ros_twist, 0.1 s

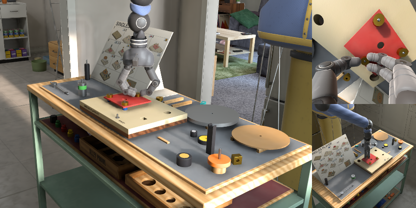R 739 -245 73, 0 0 -100, 67 -74 0, 13, tips 0 -19 159, 15 16 160, -15 18 161. Base. Camera 1512 809 500, -60 -73 -33, -78 62 3

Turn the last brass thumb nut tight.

twist: {linear: {x: -0.003, y: -0.004, z: 0.001}, angular: {x: -0.03, y: -0.02, z: -1.12}}
gripper: {position: 0.011}
thumb: {thumb_x: 0.000, thumb_y: -0.016, thumb_z: 0.000}
index: {index_x: 0.000, index_y: -0.018, index_z: 0.000}
middle: {middle_x: 0.000, middle_y: 0.015, middle_z: 0.000}
cmd_vel: {linear: {x: 0.000, y: 0.000}, angular: {z: 0.00}}
